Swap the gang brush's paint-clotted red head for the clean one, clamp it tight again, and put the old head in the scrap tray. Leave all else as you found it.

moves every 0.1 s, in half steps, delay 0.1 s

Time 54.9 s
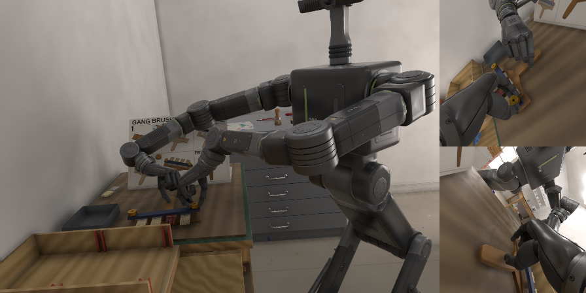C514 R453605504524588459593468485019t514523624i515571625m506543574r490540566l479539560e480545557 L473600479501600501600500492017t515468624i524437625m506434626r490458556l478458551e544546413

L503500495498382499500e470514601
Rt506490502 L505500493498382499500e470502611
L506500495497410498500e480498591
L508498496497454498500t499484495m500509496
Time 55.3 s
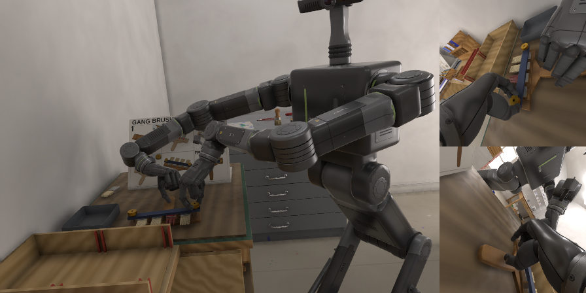C514 R453605504524588459593468485019t514523624i515571625m506543574r490540566l479539560e480545557 L472600479499600502574500567018t517469624i524437625m506435626r490457556l478458551e539549431

hold
Rt506489501 L509500494
hold
Rt506488501 Lt499488497i499507498m499507498
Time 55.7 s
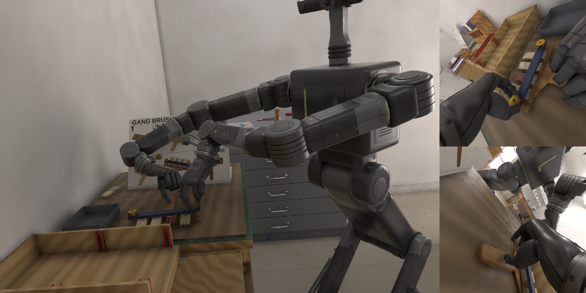C514 R453605504524588459593468485018t514524624i515571625m506543574r490540566l479539560e480545557 L472600479499600501559500580018t517469624i524437625m507435626r490457556l478458551e538549437

L508498496500502497500t500497499i500502499m500502499
L508498496500514497500t500501500i500499500m500499500
L506500495500552497500t500501500i499499500m500499500
Rt506488501 L505500496500592497500t499502500i499499500m500498500e517490414
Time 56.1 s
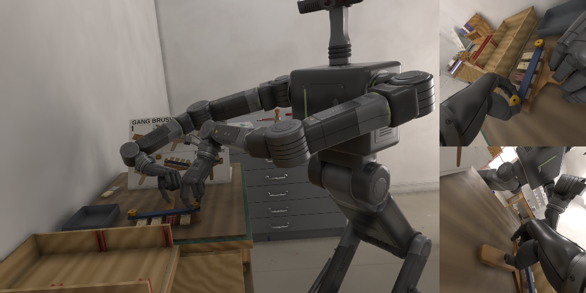C514 R453605504524588459594468485019t514523624i515571625m506543574r490540566l479539560e480545557 L472600479499600501565500576021t518471625i524435626m507434626r490457556l478458551e538549436

L505500496498612499500t499502500i500498500m500497500
L506498499498616499500t499506500i500494500m500494500r500501502l500501501
L504500501501614498500t499505500m500496500r500503503l501502503e528488422
L502498501501612498500t499503500r500502507l501502506
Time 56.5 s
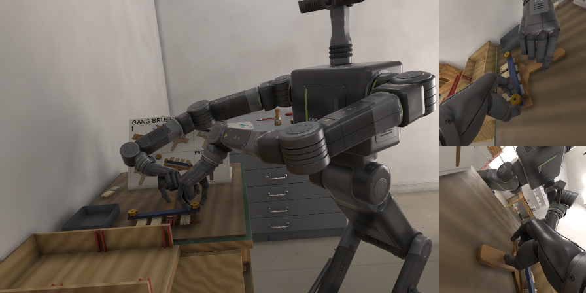C514 R453605504524588459594468485020t515522624i515571625m506543574r490540566l479539560e480545557 L473600478500600500600500509030t517475625i524430626m507430626r490458557l478459552e542547417

Rt505489501 L502498501500598500500t499501500i500499500e513472460
L502498501502586501500i500501500r500500503e506468477
L501498498502580501500r500500502l500500502e499466492
L500496497502576501500r500500502l500500502
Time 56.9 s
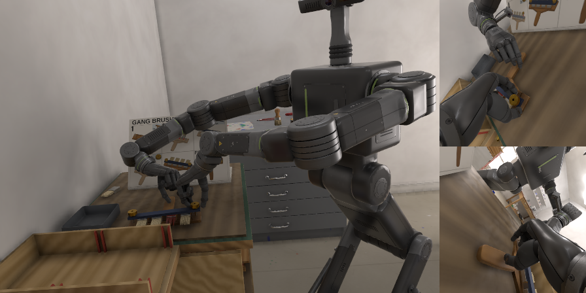C514 R453605504524588459594468485020t515523624i515571625m506543574r490540566l479539560e480545557 L473601479501600499583499445033t516477625i524429626m507429626r490459563l479460557e546542408

L498496499502572501500r500500502
Rt505489501 L502498501501572498500r500500502
L503498500500578500500
L503498500500588500500
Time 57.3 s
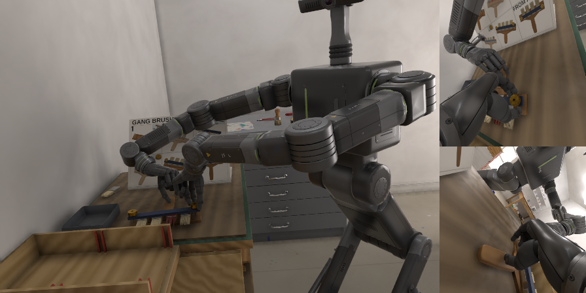C514 R453605504524588459594468485019t514523624i515571625m506543574r490540566l479539560e480545557 L473600478501600499545499411033t516477625i524429626m507429626r490459566l478460559e545544411

L502498501502580501500
L503498502502546501500l500501501
Rt505489502
L502498497
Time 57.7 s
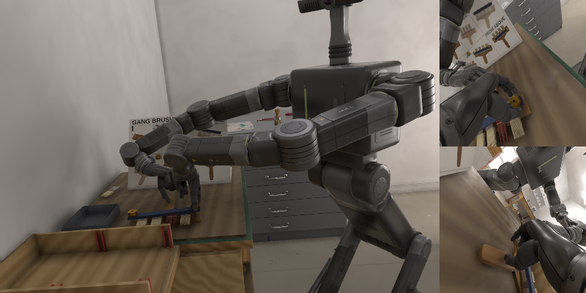C514 R453605504524588459593468485019t514523624i515571625m506543574r490540566l479539560e480545557 L473600479500600500503500400033t516477625i524430626m507429626r490459566l478461560e540547424

hold
Rt505490501 Lt499497500i500503500m500503500
Lt499494500i500507500m500506500
Lt500494500m500506500
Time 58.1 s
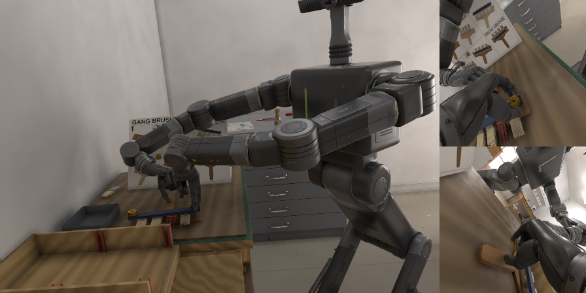C514 R453605504523588459594468485020t514522625i515571625m506543574r490540566l479539560e480545557 L473600479500600500503500400030t515476625i524431626m507430626r490459566l478461560e540547424

Lt500494500i500507500m500506500
Rt505490501 Lt500499500i500507500m500506500
Lt500497499i500503499m500502499
Lt501490497i499504498m499504497r500500499l501499499
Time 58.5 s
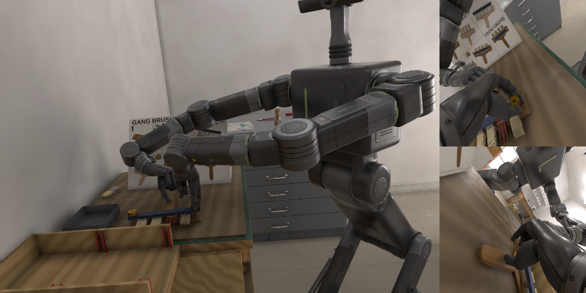C514 R453605504523588459594468485020t514522624i515571625m506543574r490540566l479539560e480545557 L473600479500600500503500400021t515473625i524438627m507436627r490459566l478461560e540547424

Lt502483495i498506497m499507496r500500497l501500497
Lt502481494i498509497m499509496l501500497
L501498498500472500500t501484495i499508497m500508497r500500497l501500497e506488467
L501498498500438500500t501488497i499507498m500506498r500500497l501499497
